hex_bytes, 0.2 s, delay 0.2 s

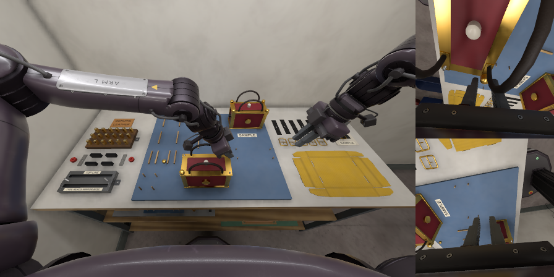R 301 373 303, -34 94 3, -9 0 -100, 17. L 76 437 303, 46 88 10, -22 0 98, 24. Base. Head 0 50. Camera 587, 0 77 64, 100 0 0

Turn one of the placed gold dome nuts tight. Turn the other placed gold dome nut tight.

7CD8068217F98216FFC407EE7FF715800800800C86800800800800800
